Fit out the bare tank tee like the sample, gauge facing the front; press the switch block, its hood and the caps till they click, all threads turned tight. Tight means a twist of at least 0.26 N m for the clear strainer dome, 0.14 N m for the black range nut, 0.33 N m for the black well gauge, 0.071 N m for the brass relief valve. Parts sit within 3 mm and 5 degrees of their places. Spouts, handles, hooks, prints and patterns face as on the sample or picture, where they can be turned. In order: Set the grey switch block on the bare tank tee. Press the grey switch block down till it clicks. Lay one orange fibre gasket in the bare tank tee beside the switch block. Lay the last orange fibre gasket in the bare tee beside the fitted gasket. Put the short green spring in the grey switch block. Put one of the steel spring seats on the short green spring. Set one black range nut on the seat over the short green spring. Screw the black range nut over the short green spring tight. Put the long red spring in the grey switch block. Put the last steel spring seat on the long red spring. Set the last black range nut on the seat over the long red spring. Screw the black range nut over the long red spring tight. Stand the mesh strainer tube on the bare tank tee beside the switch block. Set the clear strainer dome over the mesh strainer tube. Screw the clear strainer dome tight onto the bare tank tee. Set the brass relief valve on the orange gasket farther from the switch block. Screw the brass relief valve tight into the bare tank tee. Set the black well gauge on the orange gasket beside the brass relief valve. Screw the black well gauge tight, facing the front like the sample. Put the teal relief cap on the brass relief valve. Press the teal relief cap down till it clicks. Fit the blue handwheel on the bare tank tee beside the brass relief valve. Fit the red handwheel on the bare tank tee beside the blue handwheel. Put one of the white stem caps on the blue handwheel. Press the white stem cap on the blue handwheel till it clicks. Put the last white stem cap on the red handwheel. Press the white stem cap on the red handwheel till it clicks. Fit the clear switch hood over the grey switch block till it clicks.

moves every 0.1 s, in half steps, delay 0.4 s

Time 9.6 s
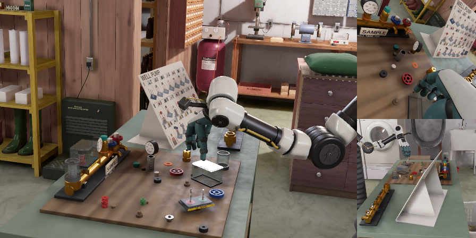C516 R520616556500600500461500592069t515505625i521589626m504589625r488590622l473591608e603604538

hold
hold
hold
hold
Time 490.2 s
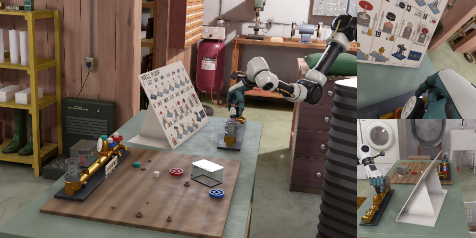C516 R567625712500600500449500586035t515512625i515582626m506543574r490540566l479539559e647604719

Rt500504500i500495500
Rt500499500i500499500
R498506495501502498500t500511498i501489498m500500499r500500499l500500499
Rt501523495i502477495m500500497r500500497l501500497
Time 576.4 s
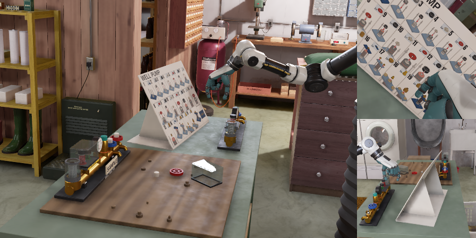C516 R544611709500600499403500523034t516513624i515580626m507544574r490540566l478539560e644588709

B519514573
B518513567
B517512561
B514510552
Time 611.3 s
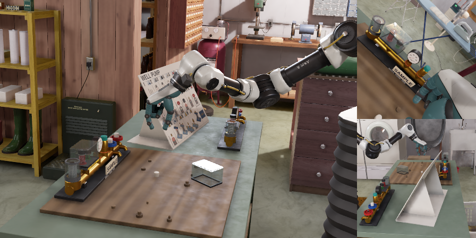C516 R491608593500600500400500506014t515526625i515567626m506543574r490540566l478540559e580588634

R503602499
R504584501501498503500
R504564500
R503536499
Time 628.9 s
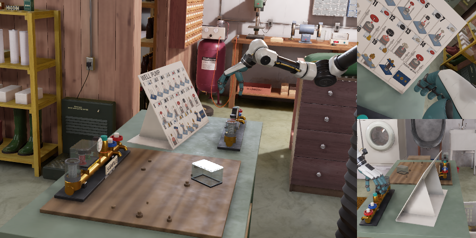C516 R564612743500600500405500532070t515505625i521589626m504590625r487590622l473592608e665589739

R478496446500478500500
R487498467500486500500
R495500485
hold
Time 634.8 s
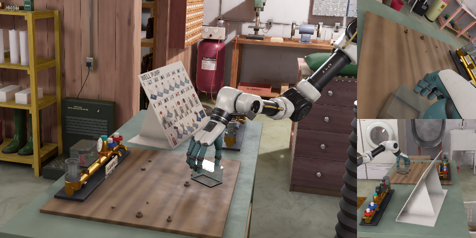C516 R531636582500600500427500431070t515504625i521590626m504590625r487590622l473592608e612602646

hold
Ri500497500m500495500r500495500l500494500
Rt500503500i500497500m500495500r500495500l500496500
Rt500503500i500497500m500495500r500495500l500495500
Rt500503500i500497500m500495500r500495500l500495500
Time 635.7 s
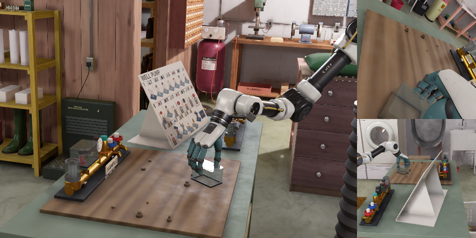C516 R531637582500600500427500431060t515509625i521585626m504582626r487582622l473582609e612602646

Ri500495500r500501500l500495500
Ri500494500m500501500l500499500
Ri500499499r500499500l500501500
Rt500513499i500495499m500497500
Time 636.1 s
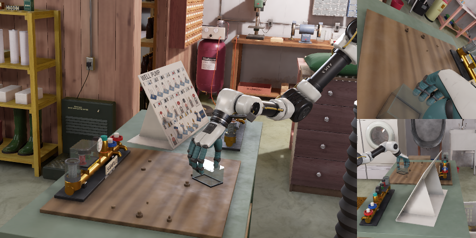C516 R531637582500600500427500431054t515510625i521580626m504577626r487577622l473575609e612602646

Rt501525497i500490498m500494499r500497499
Rt502531494i500485497m500492498r500496499l500499500
R503492499t502528495l500498500
R503476499t501530494i499481497m500490498
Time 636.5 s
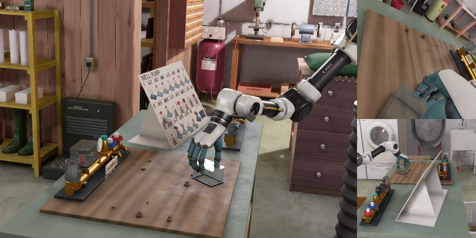C516 R531637582500600500427500431054t515508625i521576625m504578626r487577622l472573609e612602646

R502454501i499481496l500498500
R502434501l501498500
R502414501r501496500l501498500
R503398499
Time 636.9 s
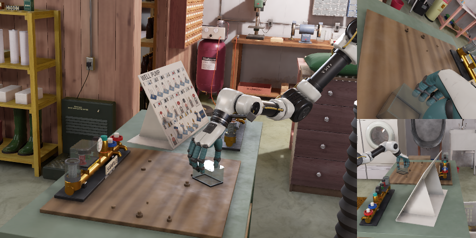C516 R531636582500600500427500431049t516512625i521577625m504576625r487576621l472573609e612602646

R514398508500506500500
R533410519500520500500
R552432531500532500500
R568452541500538500500
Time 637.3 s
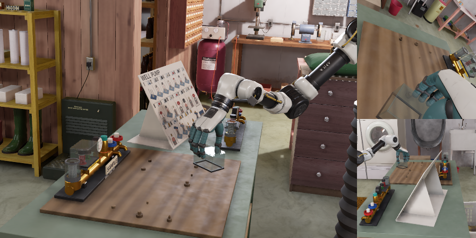C516 R531622582500600500427500431049t516511625i520576625m504575625r487575622l473572609e609599647

R568468541500534500500
R557480535500528500500
R539488522500518500500
R520496510501508498500t499531494r500496499
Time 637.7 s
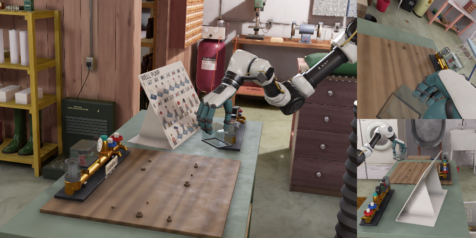C516 R538605586499600500418499443049t516511625i520576625m504575625r488575622l473572609e606597651

hold
hold
R501502498
hold
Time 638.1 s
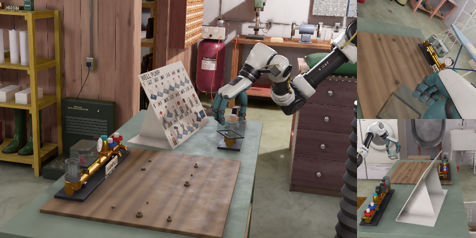C516 R548601593499600499409499458049t516511625i520576625m504575625r488575622l473572609e609599658

hold
hold
R503502497
hold
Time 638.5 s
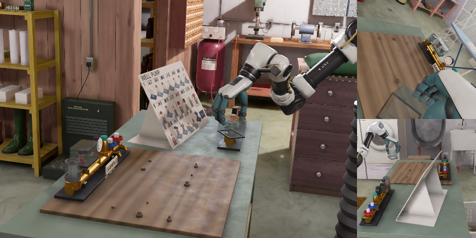C516 R548601593500600500409500458049t516511625i520576625m504575625r487574622l473572609e609599658

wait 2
B500500497
B500500488
B499501475
B498501463
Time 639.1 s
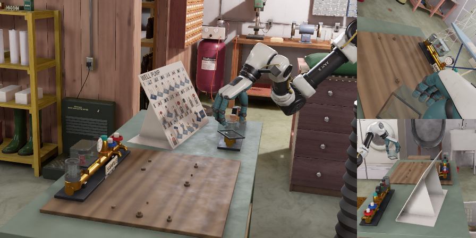C516 R548601592500600500409500458049t516511625i520576625m504575625r487574622l473572609e609599658

B498501452
Rt498531494l499499500 B498501441
R502500501 B498502435
B497502429
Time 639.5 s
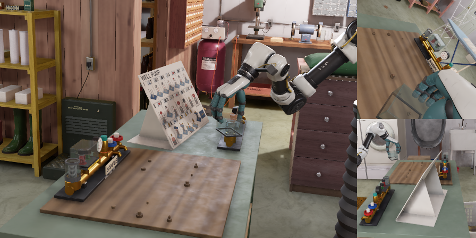C516 R546601600500600500407500463049t516511625i520576625m504575625r487574622l473572609e611599661

B497502427
Ri500483497l501497500 B498502425
B498502426
B497502431
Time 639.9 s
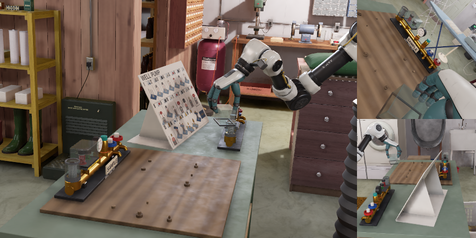C516 R546601630500600500402500480049t515511625i520576625m504575625r487575622l472572609e619599677

B497501437
B498501446
B499501456
B499501468
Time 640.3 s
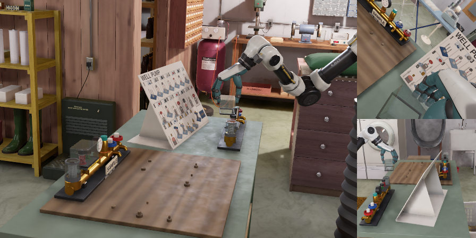C516 R552601665500600500400500503049t515511625i521576626m504575625r487575622l472572609e634599694

B499501480
hold
hold
hold
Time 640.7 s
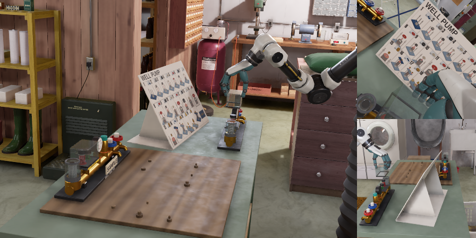C516 R561601687500600500401500517049t515511625i521576626m504575625r487575622l472572609e648599705

hold
hold
hold
R498514493500496500500
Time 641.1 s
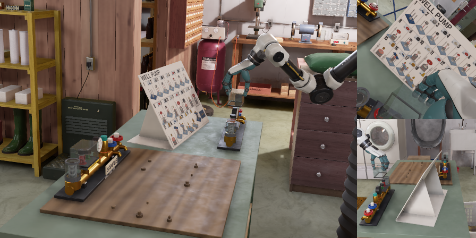C516 R563601691500600500402500521049t515511625i521576626m504575625r487575622l472572609e651599707

R494526489500492500500
R494534489500490500500
R497532492
R500520496500496500500
hold
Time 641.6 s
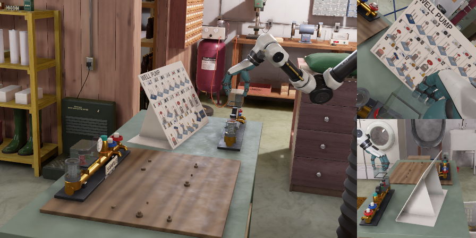C516 R563602691500600500402500520049t515511625i521576626m504575625r487575622l472572609e651599707

R501500498
hold
hold
R501512498
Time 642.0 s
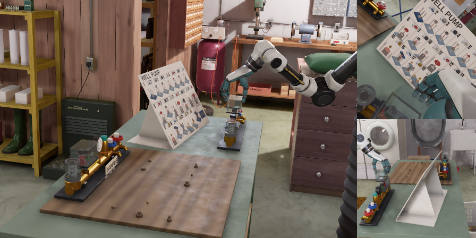C516 R562608690500600500401500515049t515511625i521576626m504575625r487575622l472572609e653601705

R501524498
R501530496
R501530496
R501530496
R503530499
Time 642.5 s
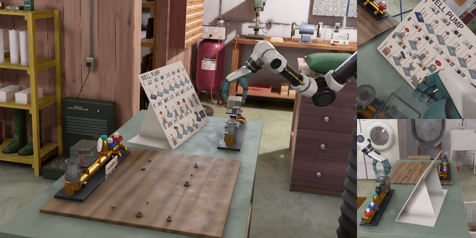C516 R562609690500600500401500514049t515511625i521576626m504575625r487575622l472572609e653601705

R503530499
R503528499
R501518498
hold
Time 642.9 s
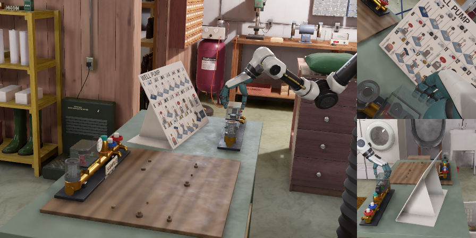C516 R562615690500600500401500514049t515511625i521576626m504575625r487575622l472572609e656603704

hold
hold
R501500498502500501500
R501502498
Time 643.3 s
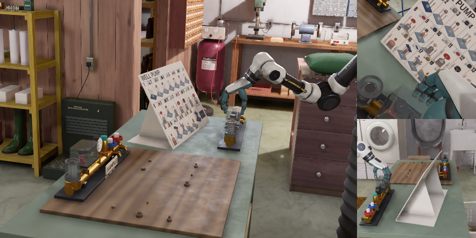C516 R562619690500600500401500514049t515511625i521576626m504575625r487575622l472572609e658605703

R501504498
R501506498
R501508498
R501510498
R501510498t500531493
R503510499
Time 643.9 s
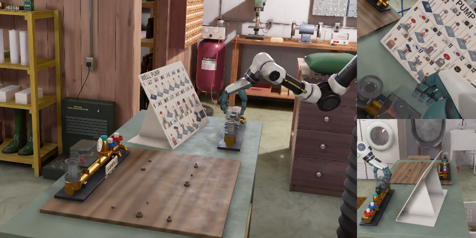C516 R562620690500600501401500514049t515511625i521576626m504575625r487575622l472572609e658605703

hold
hold
R501512498t500534493i500482496m501491497
R501518498t501536492i500480496m501490497
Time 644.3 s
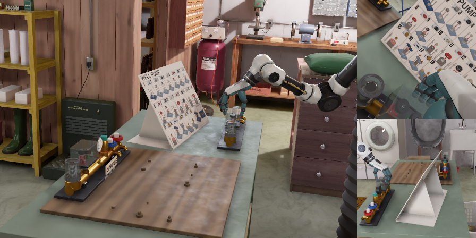C516 R561621690500600501401500514049t515511625i521575626m504575625r487575622l472572609e658606702

R501522496t501537491
R501524498
R501528498
R503532499
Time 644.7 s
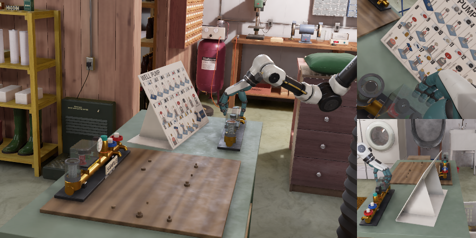C516 R561621690499600501401499514049t515511624i521575626m504575625r487575622l472572609e659606702

R503534499t502537491i499480495r500496499
hold
hold
R503526499t501520498i500490498m500495499r500498500l500499500
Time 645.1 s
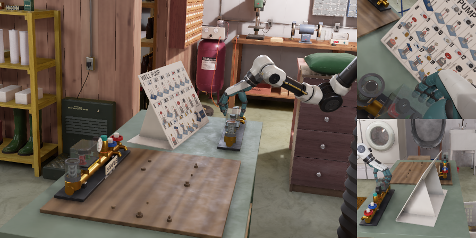C516 R561622690498600501401498514049t515511624i521575626m505575625r487574621l472572609e659606702

R503520499t500501500i501500500m500500501r500501500l500501500
R503514497499502497500t500498500i500502500m500502500r500503500l500502500
R503510497t500497500i500504500m500504500r500505500l500504500
R503504497t500493500i500512500m500511500r500512500l499514500
R503496497t499494500m500511500l500515500
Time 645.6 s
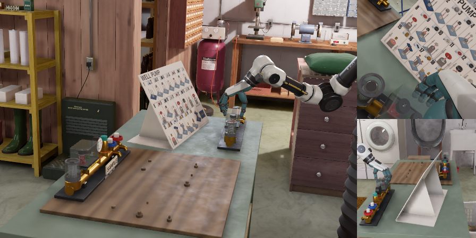C516 R561622690499600501401499514050t516510624i521575625m505575625r487574621l472572609e659606702

R503486497t499499500i500507500m500507500
R501472496t500503500i500501500
R499456497i500499500
R501446498t500503500
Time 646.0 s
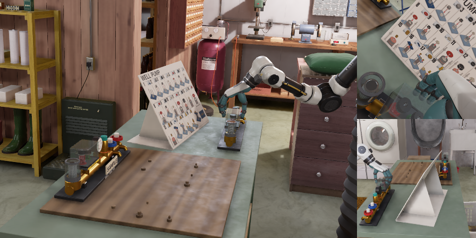C516 R561623690500600500401500515063t516505624i521584626m504582625r487583621l472583610e659606702

R501432498
R501426498
R501430498
R503448499
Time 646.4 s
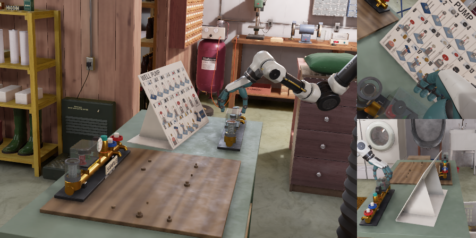C516 R561616690500600501401500515066t515506624i521587626m504587625r487587621l473589609e657605703

R503474497
R501492498
hold
hold
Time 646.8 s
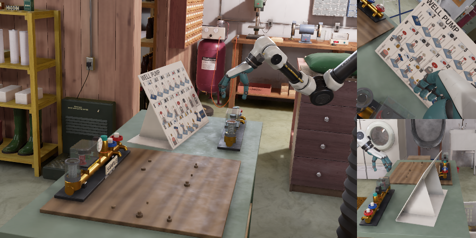C516 R561604690500600501401500515065t515507624i521587626m504587625r487587621l473589609e651600705

hold
hold
hold
hold
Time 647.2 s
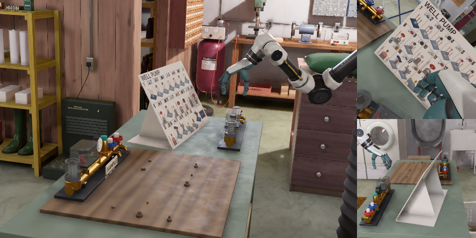C516 R562600690500600500401500515065t515507624i521587626m504587625r487587621l473589609e650599705

hold
hold
hold
hold
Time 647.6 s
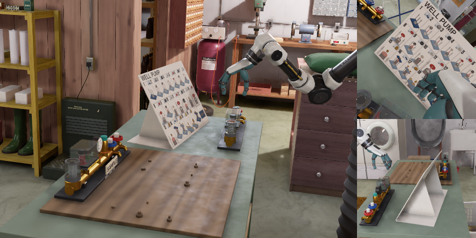C516 R561600690500600500401500515065t515507624i521587626m504587625r487587621l473589609e650599705

hold
hold
hold
hold
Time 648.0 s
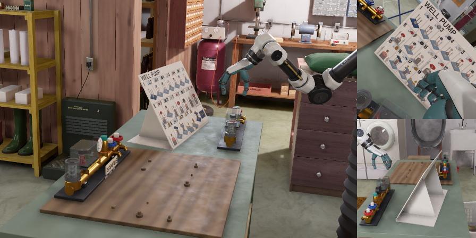C516 R561600690500600500401500515065t515507624i521587626m504587625r487587621l473589609e650599705

done
